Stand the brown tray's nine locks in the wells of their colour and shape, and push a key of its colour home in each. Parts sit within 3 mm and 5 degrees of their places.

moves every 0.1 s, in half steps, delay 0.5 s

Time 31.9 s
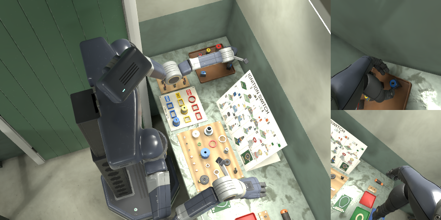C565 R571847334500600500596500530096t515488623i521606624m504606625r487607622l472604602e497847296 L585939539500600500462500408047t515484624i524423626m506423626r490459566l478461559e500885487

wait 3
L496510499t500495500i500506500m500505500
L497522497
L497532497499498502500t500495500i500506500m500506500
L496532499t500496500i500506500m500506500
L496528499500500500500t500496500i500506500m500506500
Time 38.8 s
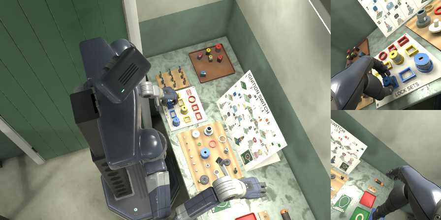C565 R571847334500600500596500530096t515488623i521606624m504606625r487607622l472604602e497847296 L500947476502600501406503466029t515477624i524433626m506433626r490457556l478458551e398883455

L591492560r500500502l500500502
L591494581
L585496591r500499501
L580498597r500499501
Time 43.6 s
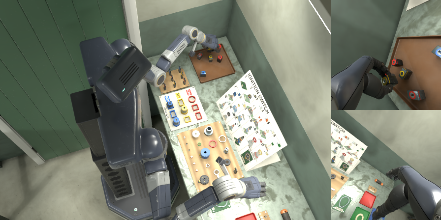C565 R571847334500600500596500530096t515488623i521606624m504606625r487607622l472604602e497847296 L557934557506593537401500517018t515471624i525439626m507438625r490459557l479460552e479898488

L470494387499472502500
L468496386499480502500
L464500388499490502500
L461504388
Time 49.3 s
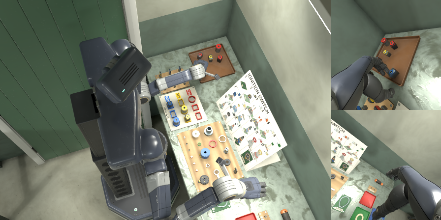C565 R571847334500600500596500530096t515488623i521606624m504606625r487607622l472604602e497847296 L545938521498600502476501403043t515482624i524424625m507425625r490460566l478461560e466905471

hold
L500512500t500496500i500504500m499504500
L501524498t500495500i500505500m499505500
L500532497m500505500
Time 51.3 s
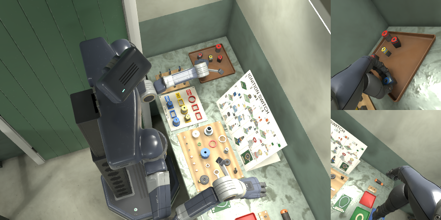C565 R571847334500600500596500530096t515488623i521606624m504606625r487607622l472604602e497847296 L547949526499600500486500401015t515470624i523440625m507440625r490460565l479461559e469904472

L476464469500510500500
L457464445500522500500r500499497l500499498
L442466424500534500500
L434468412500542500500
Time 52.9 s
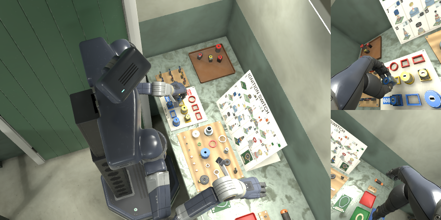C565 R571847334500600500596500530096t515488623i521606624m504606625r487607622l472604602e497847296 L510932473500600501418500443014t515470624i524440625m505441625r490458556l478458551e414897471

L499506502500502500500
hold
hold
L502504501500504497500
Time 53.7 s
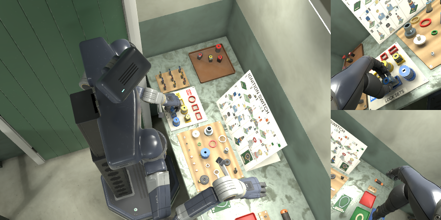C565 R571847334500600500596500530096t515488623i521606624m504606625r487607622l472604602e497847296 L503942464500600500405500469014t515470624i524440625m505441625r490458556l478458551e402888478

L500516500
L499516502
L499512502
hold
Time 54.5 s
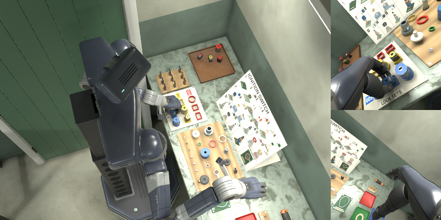C565 R571847334500600500596500530096t515488623i521606624m504606625r487607622l472604602e497847296 L504948464502600501404502473014t515470624i524440625m505441625r490458556l478458551e402888479

L499498502t500502500i500498500m500498500r500501500
L497496500t500503500i500497500m500497500
L499492502t500504500i500496500m500496500
L497478503i500495500m500494500r500500503l501502504
L499466502t500501500r500501504l500501503
L508460499500490500500t500499500m501498500r500501507l501502506
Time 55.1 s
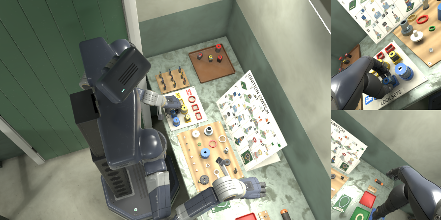C565 R571847334500600500596500530096t515488623i521606624m504606625r487607622l472604602e497847296 L504948464502600501404502473018t515471624i524439625m505439626r490458556l478458551e403888479

L523460501500480500500l500500503
L548464520500470500500r500501504l500500503
L570472541499464502500r500500502l500500502
L578480569499462502500r500500502
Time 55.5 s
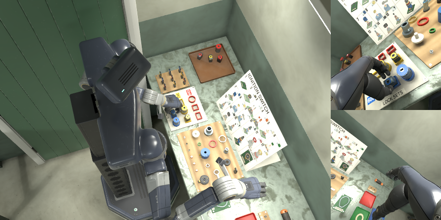C565 R571847334500600500596500530096t515488623i521606624m504606625r487607622l472604602e497847296 L504945464502600501404502473027t515475624i524434625m505434626r490458558l478459553e402888479

L577488592499462502500
L569494604500462500500r500500501l501500501
L562496609500462500500
L554498612500470500500
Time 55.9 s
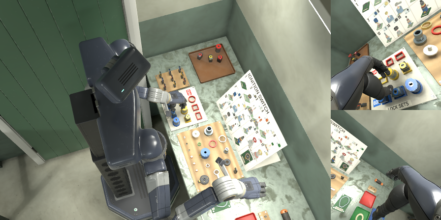C565 R571847334500600500596500530096t515488623i521606624m504606625r487607622l472604602e497847296 L512937466502600501410502456027t515474624i524433625m506433626r490460564l478460557e409893475

L550502614500480500500l500501501
L546504616501490498500
L545506617501496498500
L538508619
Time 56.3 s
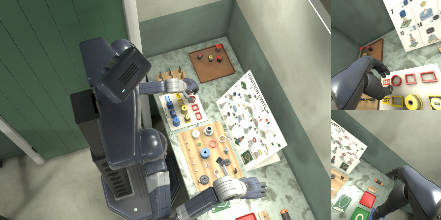C565 R571847334500600500596500530096t515488623i521606624m504606625r487607622l472604602e497847296 L529935486500600500427500432026t515474624i524433625m506433626r490460566l478460559e430903468

L532508619
L525510621
L517510622
L503512613
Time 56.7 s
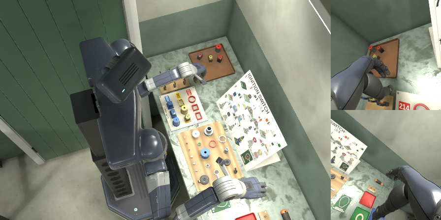C565 R571847334500600500596500530096t515488623i521606624m504606625r487607622l472604602e497847296 L540935511500600500436499423026t515474624i524433625m506433626r490460566l478461560e450906467

L488512597
L476510569
L472506539
L481504516
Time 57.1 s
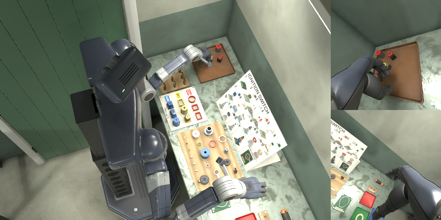C565 R571847334500600500596500530096t515488623i521606624m504606625r487607622l472604602e497847296 L547937538500600499437499423026t515474624i524433625m506433626r490460566l478461560e467905473

L492502503
hold
hold
L498510499t500504500i500496500m500495500
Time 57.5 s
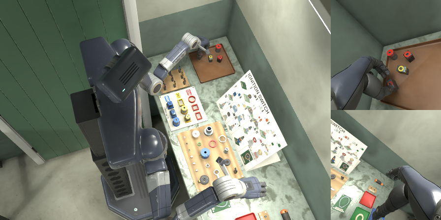C565 R571847334500600500596500530096t515488623i521606624m504606625r487607622l472604602e497847296 L545940556500600499436499423026t515474624i524433625m506433626r490460566l478461560e475901481

L498524499t500508500i500492500m500492500
L498532499
L498534499
L497528500
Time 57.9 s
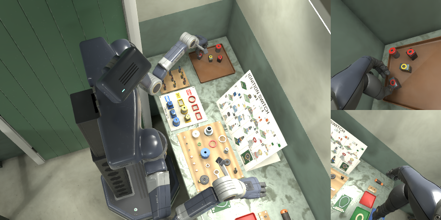C565 R571847334500600500596500530096t515488623i521606624m504606625r487607622l472604602e497847296 L543940557500600500436500423026t515474624i524433625m506433626r490460566l478461560e475901481

L497518500
L497508500
hold
hold
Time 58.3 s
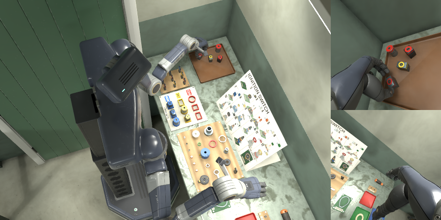C565 R571847334500600500596500530096t515488623i521606624m504606625r487607622l472604602e497847296 L544945557500600500436500423041t515481624i524425625m506425626r490460566l478461560e474902481

hold
Lt500495500i500505500m500506500
L499502502
Lt500495500i500505500m500506500
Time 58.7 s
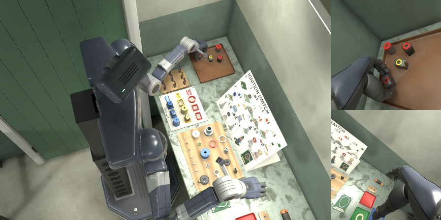C565 R571847334500600500596500530096t515488623i521606624m504606625r487607622l472604602e497847296 L544949557500600500436500423042t515482624i524425625m506425626r490460566l478461560e474902480

Lt500496500i500505500m500506500
L497498500t500496500i500505500m500506500
Lt500501500i500505500m500501499
Lt500494499i500502499m500503498l501500499
Lt501483496i499506498m499508497r500500498l501499498
Lt503472491i498511496m499513495r500500497l501500497
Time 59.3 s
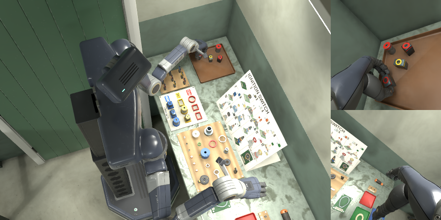C565 R571847334500600500596500530096t515488623i521606624m504606625r487607622l472604602e497847296 L544949557500600500436500423032t515477624i524429625m506431626r490460566l478461560e474902480

Lt503471490i498513496m499514494r500500497l501500497
Li498514496m500514494r500500497l501500497
Lt502473491r500500497
L499488502r500500497l500500498
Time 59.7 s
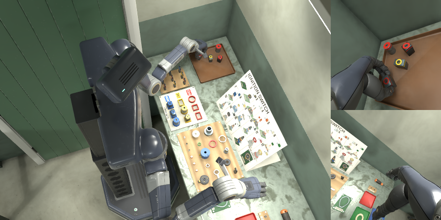C565 R571847334500600500596500530096t515488623i521606624m504606625r487607622l472604602e497847296 L544949557500600500436500423030t515478624i524433626m507433625r490460566l479461560e473902480

L497478500i499514496r500500497l500500498
L498472496
L498472487500504500500r500499497l500499498
L496476471500512500500
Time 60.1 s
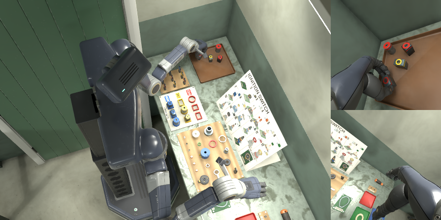C565 R571847334500600500596500530096t515488623i521606624m504606625r487607622l472604602e497847296 L544949557500600500436500423026t516475624i523433625m506434625r490460562l479461556e473902480

L495484451500522500500
L495490432500536500500r500499499l500499499
L494492418500546500500
L493494413500554500500
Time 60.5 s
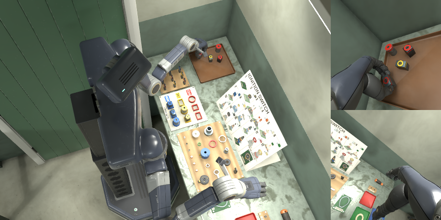C565 R571847334500600500596500530096t515488623i521606624m504606625r487607622l472604602e497847296 L544945556500600500436500423026t515475624i524433625m507434625r490460559l479461553e473902480

L493496410499560502500m499514495r499499499l500499499
L493496410497562500500
L493496410498562499500
L493498410500560500500
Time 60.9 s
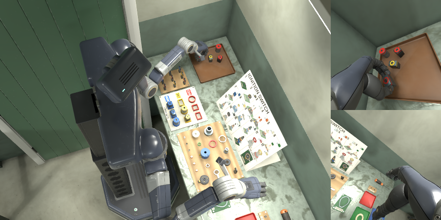C565 R571847334500600500596500530096t515488623i521606624m504606625r487607622l472604602e497847296 L543942546500600500424500435026t515475624i524433625m507434625r490459557l479460552e468904477

L493498410499560502500
L493500410497562500500
L493500410497562500500
L493500410500560500500
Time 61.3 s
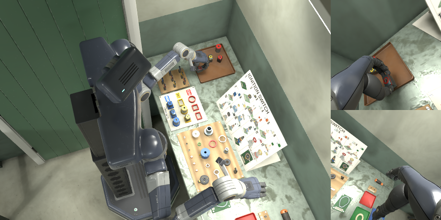C565 R571847334500600500596500530096t515488623i521606624m504606625r487607622l472604602e497847296 L542941526500600500404500473026t515475624i524433625m507434625r490458556l478458551e460906472

L493500410500560500500
L493500410499562502500
L493500410497562500500
L493502413497560500500
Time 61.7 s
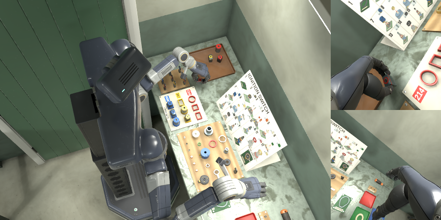C565 R571847334500600500596500530096t515488623i521606624m504606625r487607622l472604602e497847296 L541941506500600501402500520026t515475624i524433625m507434625r490458556l478458551e456906470

L492504417500558500500
L493504428500550500500
L494504442497540500500
L497502461498528499500
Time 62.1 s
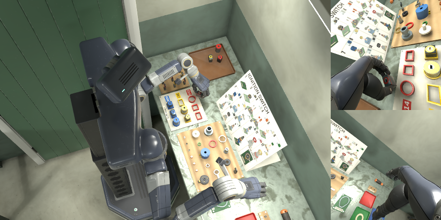C565 R571847334500600500596500530096t515488623i521606624m504606625r487607622l472604602e497847296 L540941486500600501422499562026t515475624i524433625m507434625r490458556l478458551e456906470

L495504475500518500500
L496502489
hold
hold
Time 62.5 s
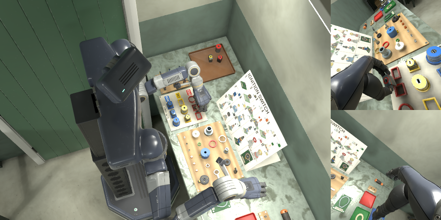C565 R571847334500600500596500530096t515488623i521606624m504606625r487607622l472604602e497847296 L538942467500600501455499589026t515475624i524433625m507434625r490458556l478458551e459906471

L497502500498504496500
L497506500498506490500
L497510500498504493500
L496512502
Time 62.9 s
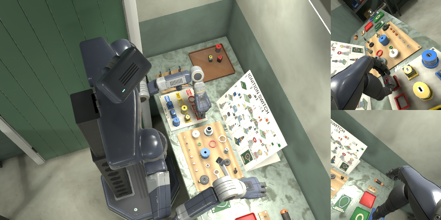C565 R571847334500600500596500530096t515488623i521606624m504606625r487607622l472604602e497847296 L538943461500600500469499595026t515475624i524433625m507434625r490458556l478458551e461906472

L496514502
L499514502
L499514502
L497512500t503472490r500499500
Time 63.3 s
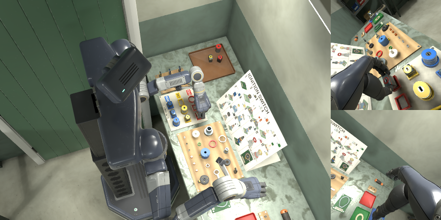C565 R571847334500600500596500530096t515488623i521606624m504606625r487607622l472604602e497847296 L538943461503600500472501596026t515475624i524433625m507434625r490458556l478458551e460906471

L497506500
hold
L499500502
hold
